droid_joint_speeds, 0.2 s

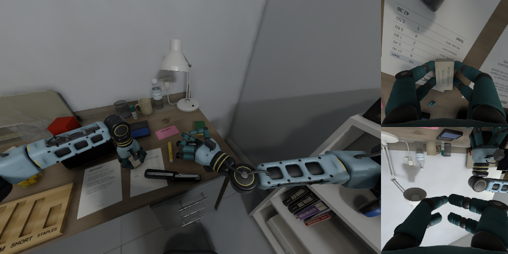R joints 87 50 -112 137 -33 -47 20, 453 20 216, 71 71 0, -71 71 0, 0, tips 1 0 132, 19 13 106, -19 13 106, -19 -12 106. L joints 74 56 -85 100 80 -84 -4, 477 259 18, 0 0 -100, -67 74 0, 29, tips 19 22 131, 19 -23 131, -19 -22 131, -19 23 131. Torso joints 585. Base. Head 0 42. Camera 137 1 542, 74 0 -67, 0 -100 0

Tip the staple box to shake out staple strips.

[-0.03, 0.00, -0.01, -0.01, -0.05, -0.01, 0.01, 1.00, 0.000, 0.000, 0.000, 0.000, 0.000, 0.000, 0.000, 0.000, 0.000, 0.000, 0.000, 0.000, 0.30, 0.06, 0.07, 0.13, 0.22, -0.29, 0.04, 0.87, 0.000, 0.000, 0.000, 0.000, 0.000, 0.000, 0.000, 0.000, 0.000, 0.000, 0.000, 0.000, 0.011, 0.000, 0.000, 0.00, 0.00, 0.00]
